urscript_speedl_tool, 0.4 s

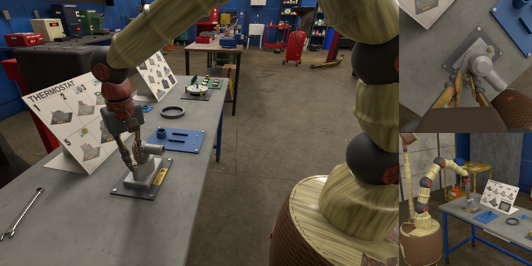R -190 383 498, 2 100 9, 81 -6 58, 19. Camera 1325, 0 50 86, 100 0 0

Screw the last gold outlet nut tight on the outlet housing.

speedl(in_tool([0.000, -0.001, -0.001, -0.01, -0.01, -0.07]), a=5)
rq_move(255)
